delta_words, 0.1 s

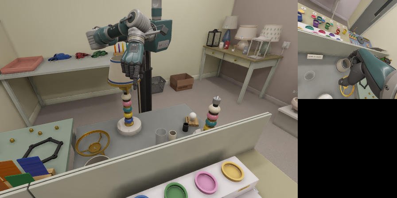R -44 232 522, 0 100 1, -18 1 -98, 55, tips 15 -1 124, 15 94 125, 6 44 74, -10 40 66, -21 39 59. Base. Camera 659, -1 52 86, 100 1 0

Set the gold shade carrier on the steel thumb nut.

R left 60 down 7 near 27 ccw 7 close 1t500500500i500500500m500500500r500500499l500500500 B500500500
